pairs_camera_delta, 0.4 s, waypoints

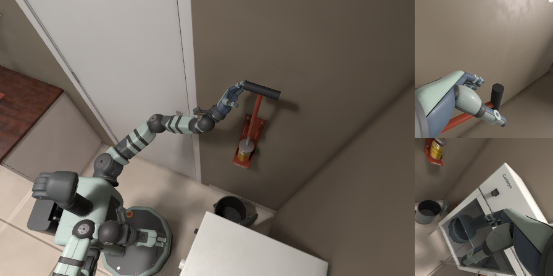R -207 374 948, 0 48 88, 100 5 -3, 81, tips 13 -10 103, 18 89 104, 3 90 105, -11 90 102. L 116 -153 873, 53 -1 -85, -38 89 -25, 81, tips 13 8 104, 18 -85 106, 3 -87 105, -11 -87 102. Camera 2261, 0 -48 -88

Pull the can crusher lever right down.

R: position x=+0 y=+0 z=+0 rotation rx=+0.0 ry=+0.1 rz=+0.0 | L: position x=+12 y=-8 z=-23 grip=-10 thumb thumb_x=+0 thumb_y=-7 thumb_z=+1 index index_x=+0 index_y=+2 index_z=+0 middle middle_x=+0 middle_y=+5 middle_z=+0 ring ring_x=+0 ring_y=+5 ring_z=+0
